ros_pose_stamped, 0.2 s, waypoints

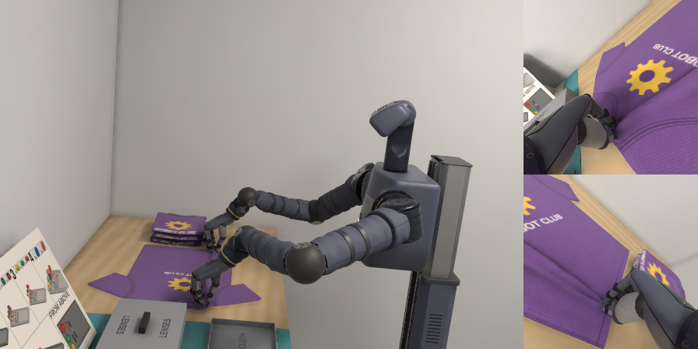R 579 -287 818, 0 0 -100, 100 2 0, 0, tips 15 37 125, 21 53 126, 3 51 126, -12 47 122, -28 49 109. L 570 137 818, 0 0 -100, -100 -2 0, 0, tips 15 -37 125, 22 -52 126, 5 -52 126, -13 -47 122, -28 -49 109. Base. Camera 464 1725 1536, -1 -98 -21, -100 -1 9
right_pose: {position: {x: 0.5793, y: -0.2866, z: 0.8183}, orientation: {x: -0.701, y: -0.713, z: -0.001, w: 0.002}}
right_gripper: {position: 0.0000}
right_thumb: {thumb_x: 0.0147, thumb_y: 0.0369, thumb_z: 0.1250}
right_index: {index_x: 0.0211, index_y: 0.0527, index_z: 0.1263}
right_middle: {middle_x: 0.0032, middle_y: 0.0508, middle_z: 0.1257}
right_ring: {ring_x: -0.0124, ring_y: 0.0470, ring_z: 0.1220}
right_little: {little_x: -0.0275, little_y: 0.0486, little_z: 0.1092}
left_pose: {position: {x: 0.5700, y: 0.1368, z: 0.8181}, orientation: {x: -0.715, y: 0.699, z: 0.000, w: 0.000}}
left_gripper: {position: 0.0003}
left_thumb: {thumb_x: 0.0149, thumb_y: -0.0367, thumb_z: 0.1252}
left_index: {index_x: 0.0219, index_y: -0.0518, index_z: 0.1261}
left_middle: {middle_x: 0.0050, middle_y: -0.0522, middle_z: 0.1263}
left_ring: {ring_x: -0.0126, ring_y: -0.0474, ring_z: 0.1223}
left_little: {little_x: -0.0279, little_y: -0.0494, little_z: 0.1091}
base: {forward: 0.0000, left: 0.0000, turn_left: 0.000}

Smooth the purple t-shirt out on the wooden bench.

right_pose: {position: {x: 0.5795, y: -0.2867, z: 0.8322}, orientation: {x: -0.698, y: -0.716, z: 0.000, w: 0.002}}
right_thumb: {thumb_x: 0.0190, thumb_y: 0.0723, thumb_z: 0.1074}
right_index: {index_x: 0.0190, index_y: 0.0308, index_z: 0.1161}
right_middle: {middle_x: 0.0044, middle_y: 0.0407, middle_z: 0.1207}
right_ring: {ring_x: -0.0124, ring_y: 0.0469, ring_z: 0.1220}
right_little: {little_x: -0.0270, little_y: 0.0492, little_z: 0.1092}
left_pose: {position: {x: 0.5708, y: 0.1375, z: 0.8330}, orientation: {x: -0.716, y: 0.699, z: 0.000, w: 0.000}}
left_gripper: {position: 0.0000}
left_thumb: {thumb_x: 0.0193, thumb_y: -0.0728, thumb_z: 0.1075}
left_index: {index_x: 0.0187, index_y: -0.0307, index_z: 0.1164}
left_middle: {middle_x: 0.0050, middle_y: -0.0410, middle_z: 0.1208}
left_ring: {ring_x: -0.0124, ring_y: -0.0466, ring_z: 0.1219}
left_little: {little_x: -0.0278, little_y: -0.0494, little_z: 0.1091}
base: {forward: 0.0000, left: 0.0000, turn_left: -0.001}
